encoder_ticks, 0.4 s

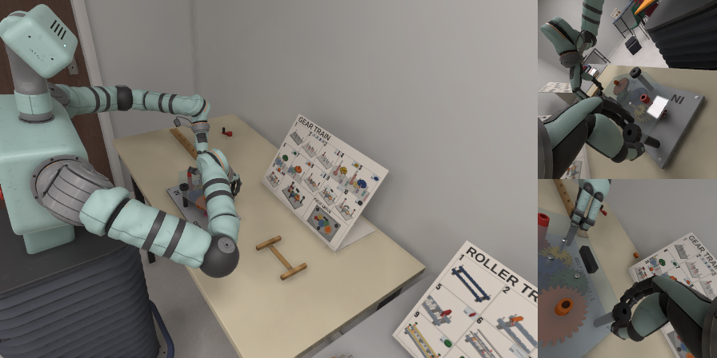R joints 53 49 -48 119 68 -91 74, 482 -108 99, 0 0 -100, 92 40 0, 31, tips 11 17 104, 20 61 105, 5 60 105. L joints 65 48 -54 90 128 -86 -33, 484 103 98, 0 2 -100, 24 97 2, 32, tips 13 -17 104, 20 -62 105, 4 -61 105. Torso joints 237. Base. Camera 48 -869 807, 50 64 -59, 82 -57 7
2646,2603,1504,3404,2818,1012,2891,31,11,17,104,20,61,105,5,60,105,2789,2592,1433,3069,3500,1071,1676,32,13,-17,104,20,-62,105,4,-61,105,237,0,0,2048

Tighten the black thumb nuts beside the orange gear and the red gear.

2647,2602,1504,3402,2818,1012,2890,31,12,17,104,20,61,105,5,61,105,2738,2689,1405,3324,2991,1302,2415,32,13,-17,104,20,-60,105,5,-60,105,237,0,0,2048
